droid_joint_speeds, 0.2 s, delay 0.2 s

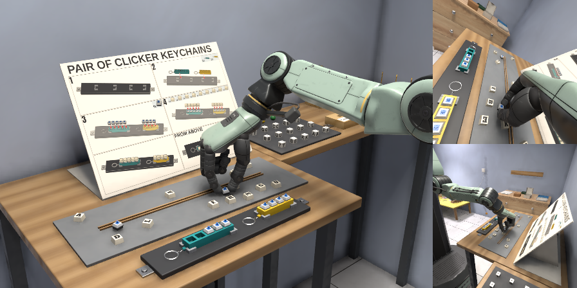R joints -6 20 74 34 -79 -68, 613 173 27, 0 0 -100, 31 95 0, 2, tips 19 41 149, 21 72 150, 8 53 90, -13 48 80. Torso joints 727. Base. Camera -148 647 486, 80 -47 -38, -51 -86 0

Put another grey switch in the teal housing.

[-0.01, -0.01, 0.05, -0.01, -0.03, 0.03, 1.00, 0.000, 0.000, 0.000, 0.000, 0.000, 0.000, 0.000, 0.003, -0.013, 0.000, 0.000, -0.011, 0.000, 0.000, 0.000, 0.00]
